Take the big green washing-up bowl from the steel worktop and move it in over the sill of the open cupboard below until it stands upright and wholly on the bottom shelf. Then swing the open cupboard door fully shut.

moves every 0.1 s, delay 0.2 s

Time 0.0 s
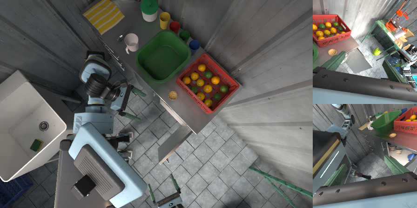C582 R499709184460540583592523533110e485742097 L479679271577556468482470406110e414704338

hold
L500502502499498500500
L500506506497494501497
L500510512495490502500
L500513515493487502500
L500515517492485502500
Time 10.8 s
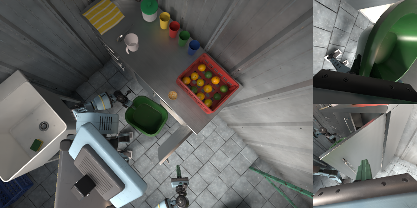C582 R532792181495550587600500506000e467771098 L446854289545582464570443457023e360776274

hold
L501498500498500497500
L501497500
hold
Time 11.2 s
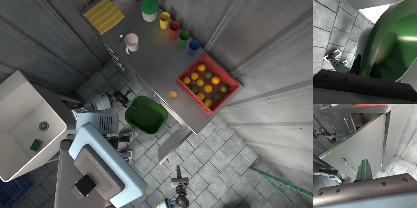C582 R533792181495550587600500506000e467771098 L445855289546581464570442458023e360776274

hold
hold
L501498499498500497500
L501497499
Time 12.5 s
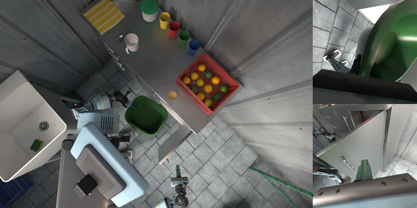C582 R532796181494550587600500506000e467773098 L445857289547581464570441459023e359777276

R500523500e501522498 L501521499499500498500e501516506
R500525500e501522498 L501523499e503517506
R500522500e501521498 L500520500e502516505
R500518500e501520498 L500516500498501498500e501515504
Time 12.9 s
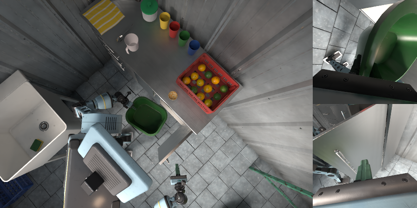C582 R532806181494550586600501506000e467782097 L445867289547581464570442459023e359782279

R500518500e501519498 L501516499e501515503
R500518500e501518498 L501516499e501515503
R500520499e501519498 L501517499e501515502
R500519499e501519498 L501517500e501515502
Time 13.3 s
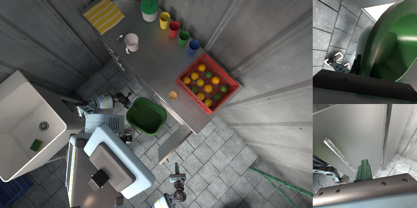C582 R532815181494550587600500506000e468791096 L445876289546581463570442458023e360789281

R500518500e501519498 L501516500e500515502
R500519500e502520499 L501517499e501515502
R500520500e501520499 L501517499e501515502
R500518500e502519498 L500517499e501515501
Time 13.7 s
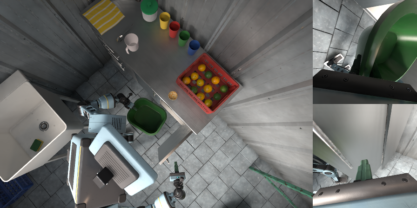C582 R532823181494550586600500506000e468800095 L445884289546581464570442458023e361796283

R500520500e502520498 L501518499e501516501
R500522500e501521499 L501520499e502517502
R500520500e502520499 L501518500e502516502
R501518500e502520498 L500516500e501515501
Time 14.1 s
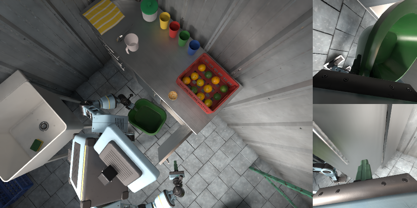C582 R532832181494550586600501506000e469809094 L445894289546581464570442458023e362803284

R500519500e502521498 L501517499e501516501
R500520500e502521497 L501518499e502516501
R500520500e502521497 L501518499e502516501
R500519500e502521497 L500517499e501515501
